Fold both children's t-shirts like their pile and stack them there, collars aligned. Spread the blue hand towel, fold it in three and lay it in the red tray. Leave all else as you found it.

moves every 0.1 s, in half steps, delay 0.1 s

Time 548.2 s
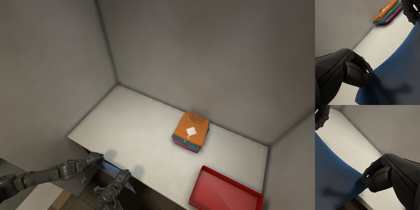C552 R451743314509597523535476590000t515537602i518551606m503548605r489543602l477545592e480699218 L414743334515597518439524425000t515462601i518449605m503452604r490456602l476454592e319714293

B522500501
L502502503500500500500 B529500501
B536500501
B542500500
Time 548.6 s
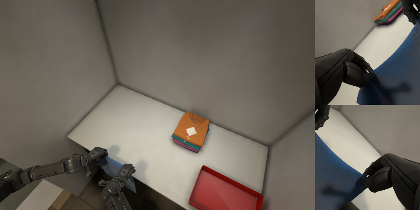C552 R456743323509597523535476590000t515537602i518551606m503548605r489543602l477545592e484699225 L419743343515597519439524425000t515461601i518449605m503452604r490456602l476454592e324714301

B547500501
B551500501
B554500501
B556500501
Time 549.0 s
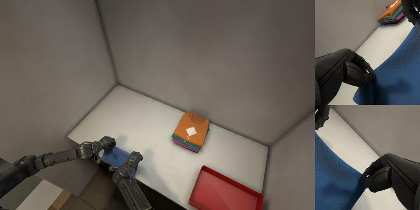C552 R465743338509597523535476591000t515537602i518551606m503548605r489543602l477545592e493699243 L427743359515597519439524424000t515461601i518449605m503452604r490456602l476454592e333714318

B558501501
B558501501
R499498498 B557500501
B555500502
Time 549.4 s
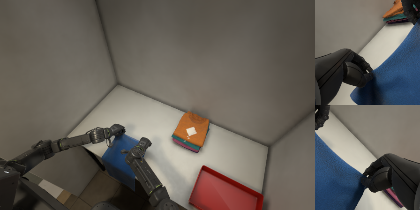C552 R477743363508597523535476591000t515537602i518551606m503548605r489543602l477545592e505699264 L440743383515597519439524424000t515462601i518449605m503452604r490456602l476454592e344714339

B551500502
B547500501
B542500500
B537500500
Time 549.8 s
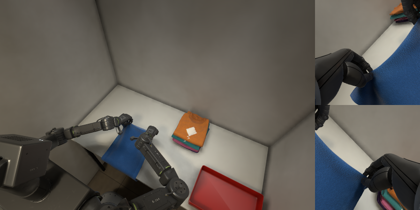C552 R487743382508597523534476591000t515537602i518551606m503548605r489543602l477545592e516699284 L450743402515597519440524424000t515462601i518449605m503452604r490456602l476454592e354714358

B530500501
B523500501
B515500500
B507500500
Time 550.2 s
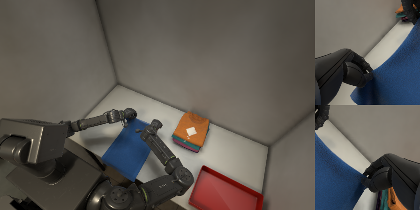C552 R493743393508597523534476591000t515537602i518551606m503548605r489543602l477545592e522699296 L456743413515597519440524424000t515462601i518449605m503452604r490456602l476454592e360714370

hold
hold
hold
hold
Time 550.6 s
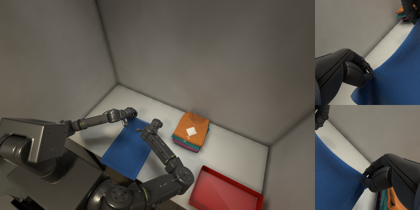C552 R493743393508597523534476591000t515537602i518551606m503548605r489543602l477545592e523699297 L456743413515597519440524424000t515461601i518449605m503452604r490456602l476454592e361714371

hold
hold
hold
R504500507498500501500 L504500510498500501500
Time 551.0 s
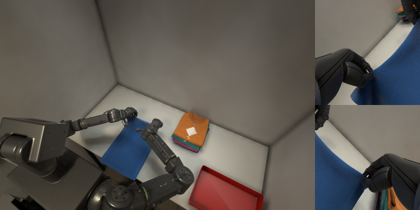C552 R493743393508597523534476591000t515537602i518551606m503548605r489543602l477545592e523699298 L456743413515597519440524424000t515462601i518449605m503452604r490456602l476454592e361714371

R512506519494500501500 L512506523495500503500
R521514537490502504500 L521514541493500507500
R527520547487502506500 L527520551489500509500
R526524550485502507500 L529524555489498509500
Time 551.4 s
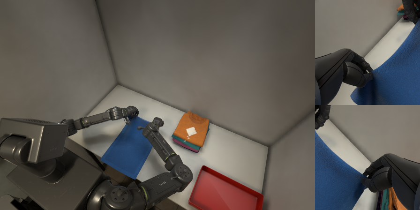C552 R496745397507598519535480592000t515537602i518551606m503548605r489543602l477545592e522699300 L458745418512598516439520423000t515462601i518449605m503452604r490456602l476454592e365713373

R526526545487500506500 L527526551488498507500
R523528540488500503500 L525528543490500506500
R518532533490500504500 L521530537493500507500
R516536530490500504500 L517536532493500507500
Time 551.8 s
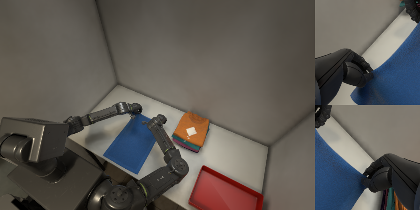C552 R500749404504599512536488593000t515537602i518551606m503548605r489543602l477545592e518698307 L463749426508599509439512422000t515462601i518449605m503452604r490456602l476454592e374710376

R514540527492500503500 L514540527494500506500
R513542520494500501500 L513542520493500504500
R508540514494500501500 L508540514
R504538507 L504538507497500502500
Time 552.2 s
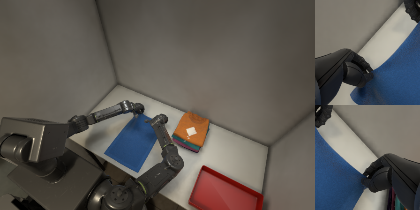C552 R503757410502600506535494593000t515537602i518551606m503548605r489543602l477545592e513698313 L466757431504600504438506422000t515462601i518449605m503452604r490456602l476454592e382709376

R502534503497502502500 L502534503499500503500
R500528500e483502515 L499528503499500503500
R500522500 L501520502t500489495i499512496
R501512502500500500500t500511496i499488496m500496499r500501500l500501500 L501512502t500491497i499511497m500503499
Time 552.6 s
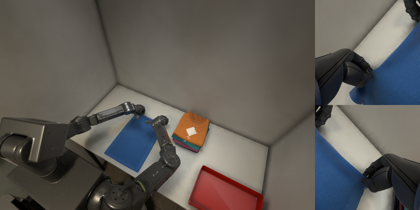C552 R503763411501600504536496593000t515537602i518551606m503548605r489543602l477545592e509700315 L466763432502600503438504421000t515462601i518449605m503452604r490456602l476454592e386709375

R502508503t498499500i500495498m500501500r500506500l500505500 L502506503t500493497i499510497
R504504507t498490502i500502499m500505500r501507500l500506500 L504502507t499497499i500507498m500501500r500498500l500498500
R504502510t498491502i500500499m500502500r500506500 L505500508t499504501i500503499m500498500r500495500l500495500
R505500511t498486501i500506499m500508500r500509500l499509500 L508500509t498515503i500495500m500491501r500491500l500492500
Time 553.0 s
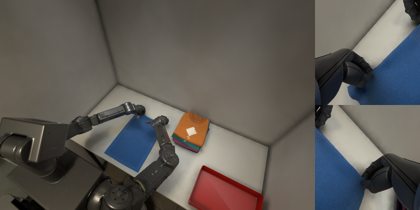C552 R504765412501600503536497593004t514534603i518551605m503550605r489548602l477549592e508699317 L467764433502600503438504421000t514462602i518449606m503453605r490456602l476453592e387709375

R505498511t499494500i500502500m500503500r500505500l500505500 L508498509t498510503i500499500m500496501r500494500l500495500
R506496513t500492500i500507500m500507500r500508500l500509500 L507498512t499513501i500493500m500493500r500492500l500494500
R506494513t500498500i500503500m500502500r500503500l500504500 L507494512t500503500i500499500m500499500r500497500l500497500
R504490510t500493500i500508500m500507500r500508500l500508500 L507490507t500507500i500494500m500494500r500493500l501492500
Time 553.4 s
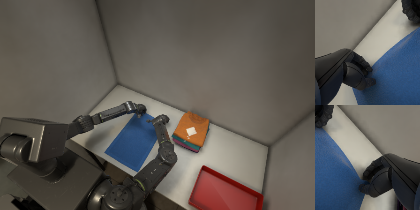C552 R505765414501600503536497593020t512523604i518555605m503556605r490556602l477557592e506699319 L468765435502600503438504421015t512475605i518447606m503446605r490447602l476446592e390707375

R503484505t500494500i500507500m500506500r500507500l500507500 L503484505t500508500i500491500m500491500r500491500l501491500
R500468500 L496468500t500508500m500492500l500491500
R497452495502500499500r500502500 L490452499502500499500r500495500
R496446493503500498500 L489446497
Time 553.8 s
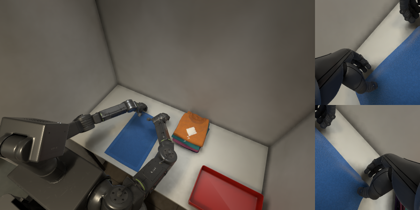C552 R505762416501600503536496593034t512516604i518563605m503563605r489564602l477566592e506697320 L469762437502600503438504421033t512483605i518438606m503437605r490438602l477436592e392706376

R495452492 L491452496
R497468492 L492468495502500499500
hold
hold
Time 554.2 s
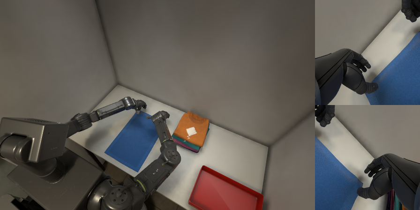C552 R505754415502600505536495593036t512515604i518564605m503563605r489564602l477566592e510696318 L468754437503600504438505421036t512485605i518436606m503436605r490436602l477434592e387705378

L499498498
R499498498
hold
B496500500
B485499499
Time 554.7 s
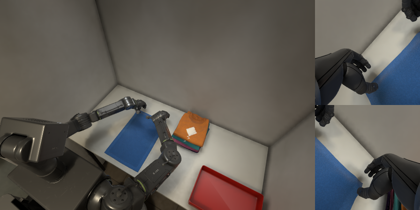C552 R505754415502600505536495593036t512515604i518564605m503563605r489564602l477566592e510695318 L467754437503600504438505421036t512485605i518436606m503436605r490436602l477434592e387705378

B469499499
B455498499
B446498498
B443498498
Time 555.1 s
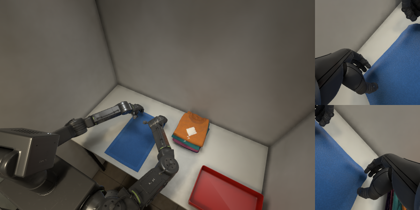C552 R499754402502600505537495593036t512515604i518564605m503563605r489564602l477566592e506695307 L462754424503600504438505422036t512485605i518436606m503436605r490436602l477434592e381706368

B447499498
B457499498
B471499499
B487499500
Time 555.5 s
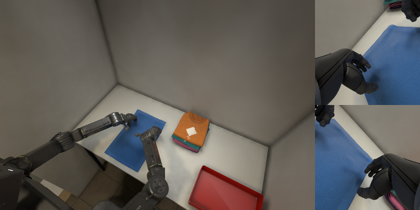C552 R490753382502600505537494593036t512515604i518564605m503563605r489564602l477566592e495695287 L453753404503600505438506422036t512485605i518436606m503436605r490436602l477434592e373705348

hold
hold
hold
hold
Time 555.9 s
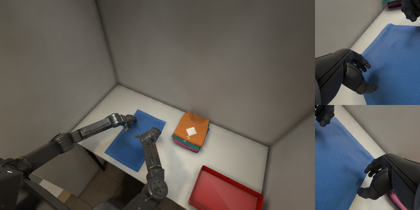C552 R490755382502600504537495593036t512515604i518564605m503563605r489564602l477566592e493695284 L453755404503600504438505422036t512485605i518436606m503436605r490436602l477434592e372705345

hold
hold
hold
hold
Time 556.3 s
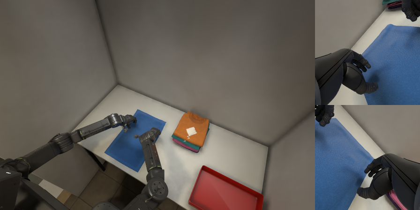C552 R489754381502600505537495593036t512515604i518564605m503563605r489564602l477566592e494695284 L452754403503600504438505422036t512485605i518436606m503436605r490436602l477434592e371705345

hold
hold
hold
hold
